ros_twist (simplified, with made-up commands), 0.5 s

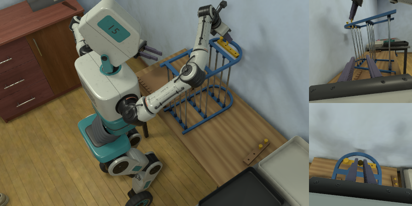R 653 -145 1173, 57 -1 -82, -1 -100 1, 18. L 438 197 924, 43 -90 0, -90 -43 0, 40. Base. Camera -246 -1008 2189, 29 56 -78, 84 -54 -8

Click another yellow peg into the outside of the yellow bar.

right_twist: {linear: {x: 0.012, y: 0.030, z: -0.024}, angular: {x: 0.01, y: 0.01, z: -0.01}}
right_gripper: {position: 0.000}
left_twist: {linear: {x: 0.000, y: 0.000, z: 0.000}, angular: {x: 0.00, y: 0.00, z: 0.00}}
left_gripper: {position: 0.040}
cmd_vel: {linear: {x: 0.000, y: 0.000}, angular: {z: 0.000}}
